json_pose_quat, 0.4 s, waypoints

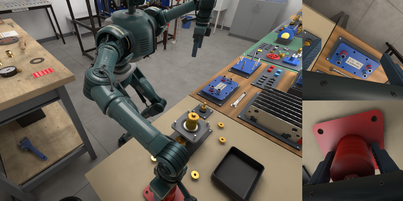R 481 -597 806, 1 0 -100, -34 -94 0, 67. L 395 10 1022, 0 0 -100, 0 100 0, 110. Base. Camera 507 -779 1354, -31 67 -67, 90 43 1
{"right": {"position": [0.481, -0.597, 0.806], "rotation": [0.001, 0.985, -0.173, 0.003], "gripper": 0.067}, "left": {"position": [0.395, 0.010, 1.022], "rotation": [0.000, 0.001, -1.000, 0.000], "gripper": 0.110}, "base": [0.000, 0.000, 0.000]}

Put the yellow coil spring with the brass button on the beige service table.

{"right": {"position": [0.480, -0.598, 0.812], "rotation": [0.003, 0.985, -0.174, 0.005], "gripper": 0.072}}
